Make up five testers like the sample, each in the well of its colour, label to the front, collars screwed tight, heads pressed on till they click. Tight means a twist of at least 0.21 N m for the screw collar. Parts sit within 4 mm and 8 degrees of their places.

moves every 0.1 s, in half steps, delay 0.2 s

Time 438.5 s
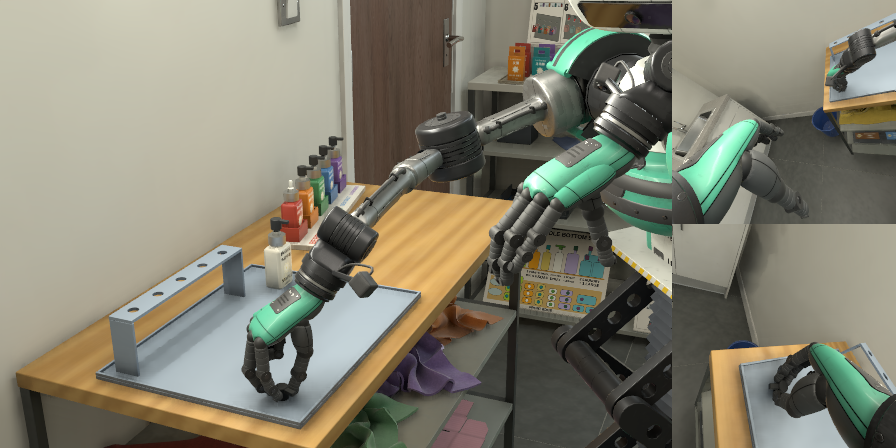C520 R478651512500600501407500464010t515533624i524557625m506561625r490540563l479539557e541594596 L554590465500600501598499518096t515512623i521394624m504394625r487393622l472396602e636597445

R498448565500494500500t501513496r500500497l500500498e470478584
R498454589500492500500t502514495i498493497m500493497l500500498e474484605
R497462601498488500500t502516495i498492497r500501497l500501498e485490615
R498466608500488500500t502517494m500492497l500501498e493490615
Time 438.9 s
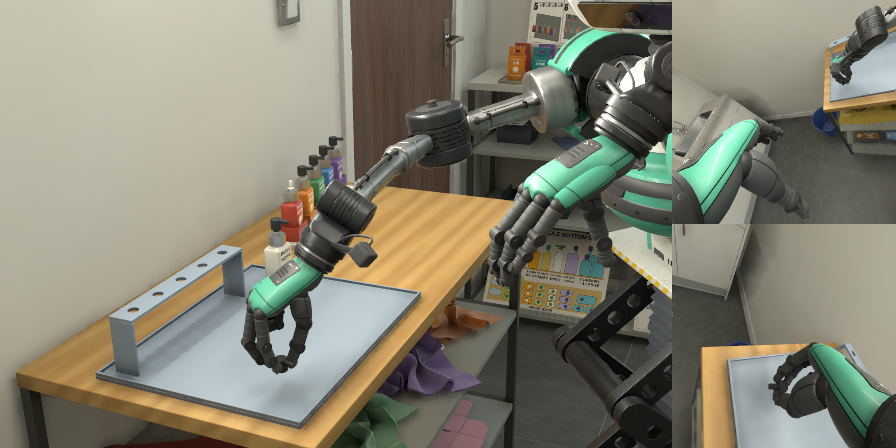C520 R477642519499600500408499461010t515533624i525557625m506561625r490540560l479539554e537590607 L554590465500600501598499518096t515512623i521394624m504394625r487393622l472396602e636597445

R498466608500488498500
R499468606500486498500r499501498l500501499
R497466605500486500500t502516495
R496466607500486500500
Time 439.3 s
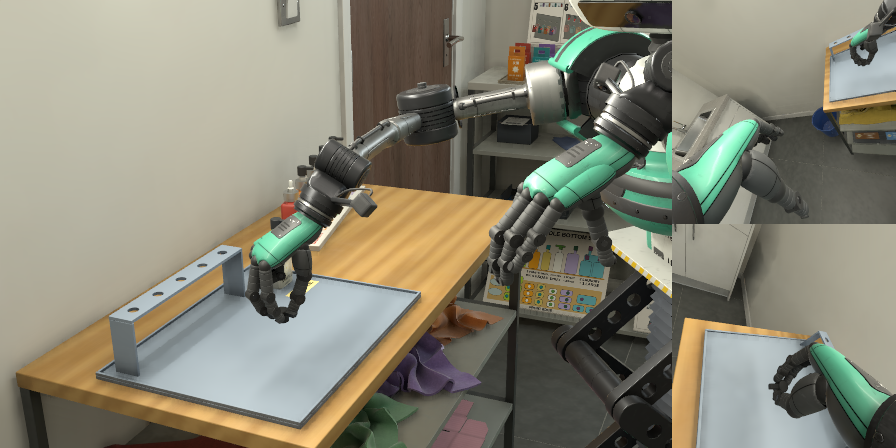C520 R477635541498600499411498454009t515534624i525556625m507561625r490541558l479540552e535588631 L554590465500600501598499518096t515512623i521394624m504394625r487393622l472396602e636597445

R496466607500486498500r500502499l500501499e530482591
R496466607500484498500e535480586
R496466607500484500500e540486581
R496466607498484500500e541488573
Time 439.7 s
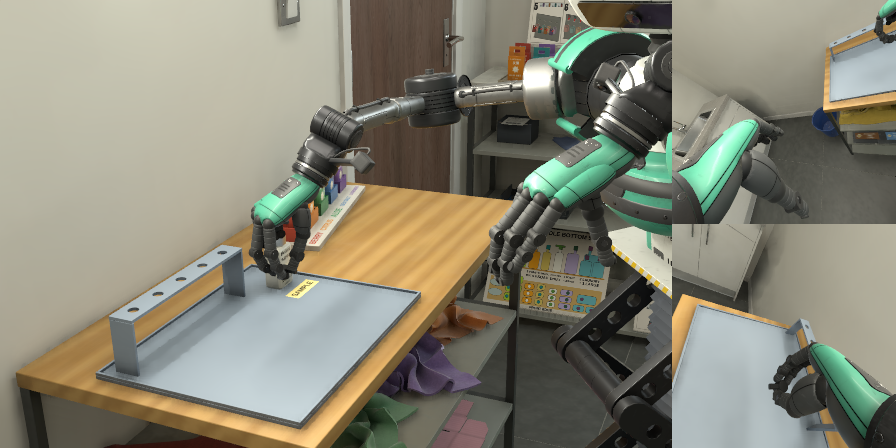C520 R476628563498600499416498445010t515534624i525557625m507561625r490542556l478541551e540586651 L554590465500600501598499518096t515512623i521394624m504394625r487393622l472396602e636597445

R496468607498484500500e544490567
R497468605500486500500e544488559
R496472607500486500500e543488553
R496476609500486500500
